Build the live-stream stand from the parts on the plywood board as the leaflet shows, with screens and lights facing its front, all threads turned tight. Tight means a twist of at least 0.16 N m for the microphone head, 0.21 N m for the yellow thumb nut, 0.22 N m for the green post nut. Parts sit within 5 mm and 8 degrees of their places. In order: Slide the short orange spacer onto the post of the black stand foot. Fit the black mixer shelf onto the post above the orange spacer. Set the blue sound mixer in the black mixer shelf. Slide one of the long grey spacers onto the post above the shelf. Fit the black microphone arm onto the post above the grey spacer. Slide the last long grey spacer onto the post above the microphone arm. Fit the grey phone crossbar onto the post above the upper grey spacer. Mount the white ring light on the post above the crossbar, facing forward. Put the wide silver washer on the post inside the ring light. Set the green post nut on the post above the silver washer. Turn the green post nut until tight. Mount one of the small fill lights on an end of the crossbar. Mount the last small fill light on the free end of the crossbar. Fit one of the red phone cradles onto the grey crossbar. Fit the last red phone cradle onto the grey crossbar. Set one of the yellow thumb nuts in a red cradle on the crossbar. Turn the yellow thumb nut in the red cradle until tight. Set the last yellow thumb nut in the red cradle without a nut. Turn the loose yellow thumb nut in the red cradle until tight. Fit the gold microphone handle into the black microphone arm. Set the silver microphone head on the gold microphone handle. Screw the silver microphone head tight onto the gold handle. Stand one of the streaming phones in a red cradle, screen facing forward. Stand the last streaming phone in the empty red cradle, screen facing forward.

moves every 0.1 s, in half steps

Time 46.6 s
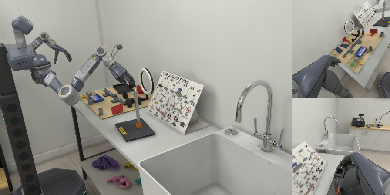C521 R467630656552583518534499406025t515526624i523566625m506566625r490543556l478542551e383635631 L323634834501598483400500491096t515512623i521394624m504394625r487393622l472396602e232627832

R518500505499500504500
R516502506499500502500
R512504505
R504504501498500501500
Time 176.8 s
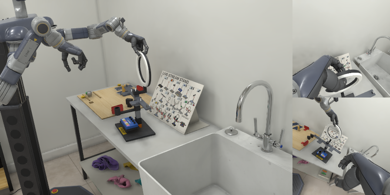C521 R411583576492598516590500543035t515522625i523571625m507572625r490541566l478539559e345590534 L485592664520581445407499464019t515471624i524438625m506437625r490457556l478458551e408569748

hold
Lt500501500
hold
hold
hold
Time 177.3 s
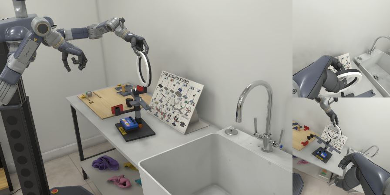C521 R411583576492598516590500543035t515522625i523571625m507572625r490541566l478539559e345590534 L485592664520581445407499464024t515474624i524434625m506434625r490457556l478458551e408569748

L496490507
L494482514
L491476519e494482514
L489470522
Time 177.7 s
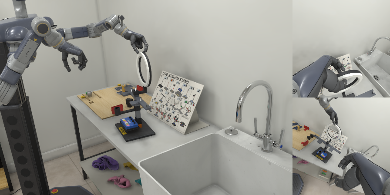C521 R411584576492598516590500543035t515522625i523571625m507572625r490541566l478539559e345590534 L484589666520581445407499464024t515474624i524434625m506434626r490457556l478458551e407567750

L489464526
L489462526i500499500m500499500
L490468524i500498500r500502504l500500502
L490476517m500498500r500501503l501502505
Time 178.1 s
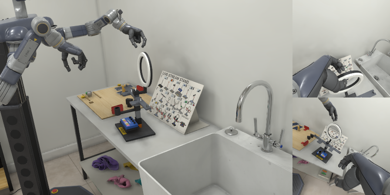C521 R411583576492598516590500543035t515522625i523571625m507572625r490541566l478539559e345590534 L482581671520581445407499464025t515474624i524433625m506433626r490458558l478458552e405564753

L494486510t500501500r500503504l500501503
L497494505r500501505l501502505
Ll500501504
Lr500500504
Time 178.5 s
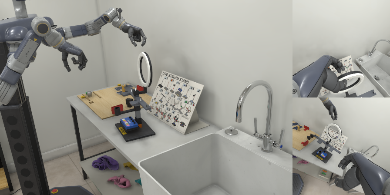C521 R411583576492598516590500543035t515522625i523571625m507572625r490541566l478539559e345590534 L482580672520581445407499464027t515474624i524432625m506432626r490460563l478461558e405564754

hold
Lr500500502l501500501
hold
L499498502
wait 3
Rt500499500i500502501m500499500 L497500503
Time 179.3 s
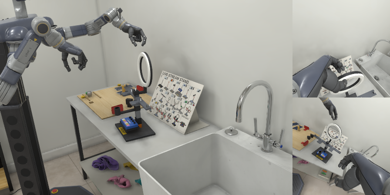C521 R411583576492598516590500543035t515522625i523571625m507572625r490541566l478539559e345590534 L482580672520581445407499465027t514474624i524432625m506432626r490460566l479461559e405564753

Rt500492501i499511502m499492496
Rt500480501i496521501m498478479
Rt500472499i494526499m499472459
Rt500474498i494524497m501480459
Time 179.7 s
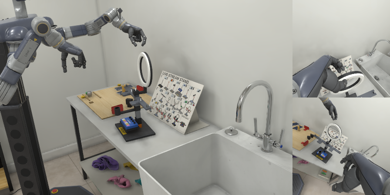C521 R411583576492598516590500543056t515499625i519596626m505545595r490541566l478539559e345590534 L482580672520581445407499464027t514474624i524432625m506432626r490460566l479461559e405564754

Ri495514497m501493474
Rm501500488
Rm500501494
hold
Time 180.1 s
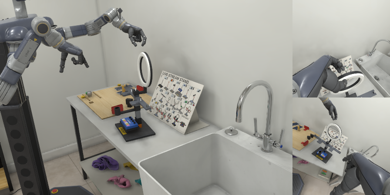C521 R411583576492598516590500543071t515488623i515605624m506544575r490541566l478539559e345590534 L482580672520581445407499464027t514474624i524432625m506432626r490460566l479461559e405564754

Rt500499500 L491498507
L480498518502502499500
L467500532504506499500
L453500546504510501500e463500546
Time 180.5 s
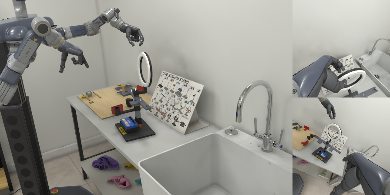C521 R411584576492598516590500543072t515487623i515605624m506544574r490541566l478539559e345590534 L477581677518582446405499467027t514474624i524432625m506432626r490460566l479461559e402565757

L441500558507514502500
L435500566509518504500
L432502569511522503500
L429502567513524503500
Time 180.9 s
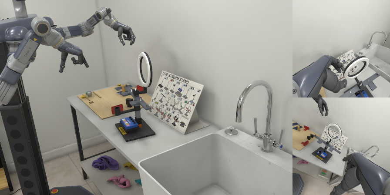C521 R411583576492598516590500543072t515488623i515605624m506544574r490541566l478539559e345590534 L463581691510586450402500481027t514474624i524432625m506432626r490460566l479461559e390566770

L429502567515526502500e436510545
L429502567515528502500e433512541
L429502567515528502500e433512535
L429502565517528502500
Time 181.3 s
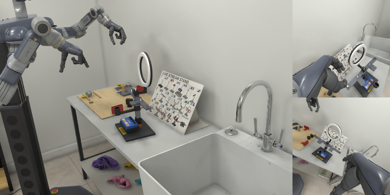C521 R411583576492598516590500543072t515488623i515605624m506544574r490541566l478539559e345590534 L447582706500592460400500501027t514474624i524432625m506432626r490460566l479461559e375569779

L429500565516528500500
L429502565515528500500
L429502567514528498500
L429502567514526498500
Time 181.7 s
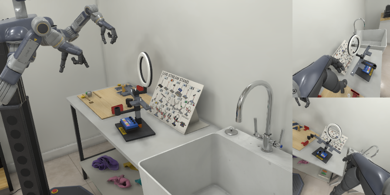C521 R411583576492598516590500543072t515488623i515605624m506544574r490541566l478539559e345590534 L431583721494596471402501521027t514474624i524432625m506432626r490460566l479461559e360575784

L429502565514524498500e434518508
L429504565514524498500e429520507
L432504562512520497500e436524501
L439502556508516498500e445524496
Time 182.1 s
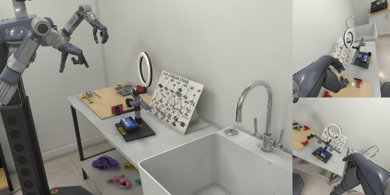C521 R411583576492598516590500543072t515488623i515605624m506544574r490541566l478539559e345590534 L416584735493598481407500537027t514474624i524432625m506432626r490460566l479461559e344580785

L451500547506512498500
L464500535504508499500
L478500518
L489500507
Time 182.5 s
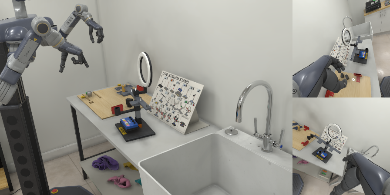C521 R411583576492598516590500543072t515488623i515605624m506544574r490541566l478539559e345590534 L410584741493598484409500541027t514474624i524432625m506432626r490460566l479461559e337584784

L496500501501500502500
hold
hold
hold
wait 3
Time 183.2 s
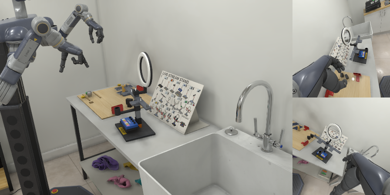C521 R411583576492598516590500543072t515488623i515605624m506544574r490541566l478539559e345590534 L410584741492598484409500541027t514474624i524432625m506432626r490460566l479461559e337584784

B500501503
L498500499 B500503510
B499507522
B498511533
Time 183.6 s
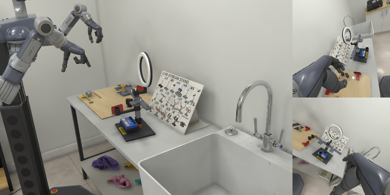C521 R413584580492598516589500546072t515488623i515605624m506544574r490541566l478539559e349590537 L407584745493598484408499538027t514474624i524432625m506432626r490460566l479461559e332584786

B498515544
B497517553
B496520561
B496522567
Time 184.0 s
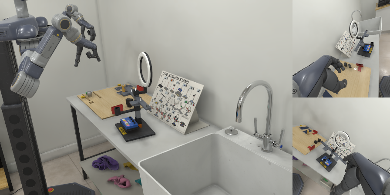C521 R423583603489598514580500559072t515488623i515605624m506544574r490541566l478539559e366590549 L391584765495598483403499523027t514474624i524432625m506432626r490460566l479461559e310584793

B496523572
B496524576
B495525577
B495525576
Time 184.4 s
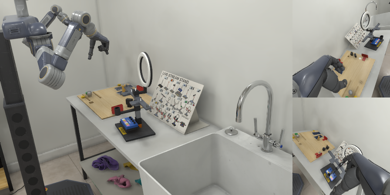C521 R430583638486598511565500576072t515488623i515605624m506544574r490541566l478539559e387590573 L362584788499598482400499500027t514474624i524432625m506432626r490460566l479461559e277584797

B496524574
B496522570
B496520564
B497518557
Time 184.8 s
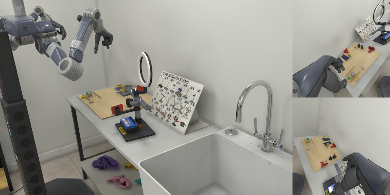C521 R429583672484598508547500588072t515488623i515605624m506544574r490541566l478539559e402590598 L330584804503598482402500479027t514474624i524432625m506432626r490460566l479461559e246584793

B498516548
B498513538
B499509528
B499505517
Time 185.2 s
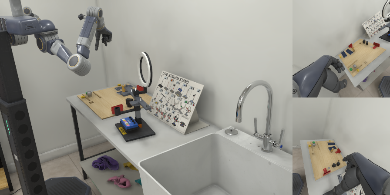C521 R426583690483598506536500593072t515488623i515605624m506544574r490541566l478539559e408590614 L311584809506598483406500467027t514474624i524432625m506432626r490460566l479461559e229584789

hold
hold
hold
hold
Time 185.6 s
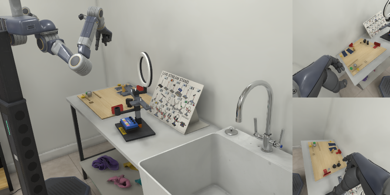C521 R426583691483598506535500594072t515488623i515605624m506544574r490541566l478539559e408590615 L310584809506598483406500466027t514474624i524432625m506432626r490460566l479461559e228584788

hold
hold
hold
hold
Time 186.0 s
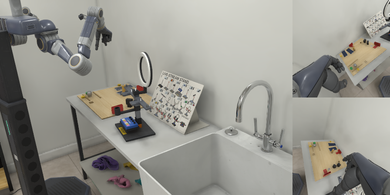C521 R426583692483598506535500594072t515488623i515605624m506544574r490541566l478539559e408590615 L310584809506598483406500466027t514474624i524432625m506432626r490460566l479461559e228584788

hold
R499516504500504500500t500508502i500495502
R499534513500510500500t500514502i500489502
R501552520499518498500t500514501i500489501
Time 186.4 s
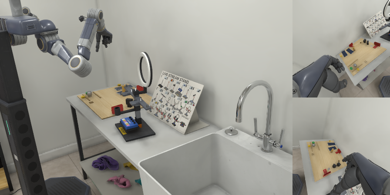C521 R426587693483598506538500593064t515493624i515600625m506544574r490541566l478539559e407593616 L310584809506598483406500466027t514474624i524432625m506432626r490460566l479461559e228584788

R506566528499526496500t500510500i500488497
R509574531499534496500i500490492e476544504
R508574529499536498500i500487483e474542505
R507568527499536498500t500499497i501489485
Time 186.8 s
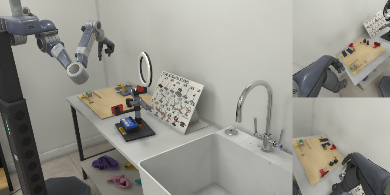C521 R428603700487599509558501581044t515504625i515583617m506544574r490541566l478539559e402603617 L310584809506598483406500466027t514474624i524432625m506432626r490460566l479461559e228584788

R507564527499536496500t500504494i500497493
R507562525497536497500t501510486i501497497
R504558524497536497500t501511484
R504556524499536496500t500509489i500500499
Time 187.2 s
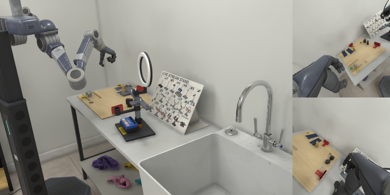C521 R430617706491599510578501562031t516514613i516577608m506544574r490541566l478539559e399611621 L310584809506598483406500466027t514474624i524432625m506432626r490460566l479461559e228584788

R506554523499536496500t499501501i500496499m500500499r500500499e496526524
R506554521497536497500t499499500i500499500m501500500r500499500e504522528
R506552521495538497500t500500498i500498499m501500500e507526533
R506552521498538499500t500505496i500497499m500500498r500500499l501500499e505524540
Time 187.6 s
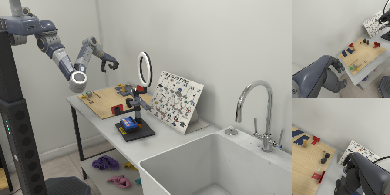C521 R431629711496599510593500538029t515515610i516575608m507544574r490540566l478539559e399617628 L310584809506598483406500466027t514474624i524432625m506432626r490460566l479461559e228584788

R508552521498536499500t500501498i500501500m499500500r500500501l501500500
R506552521498536499500t500500501i500498500m499500500r500501500
R505552519496536499500t501499499i500503501r500500501
R505552519496536499500m500500501
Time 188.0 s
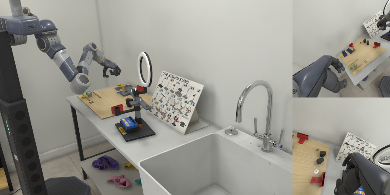C521 R433641716499600508599501511026t516517608i516574607m506544574r490540566l479539559e400622637 L310584809506598483406500466027t514474624i524432625m506432626r490460566l479461559e228584788

R506552521498536499500
R506552521498536499500e506516550
R506552521496536499500
R506554523496536501500
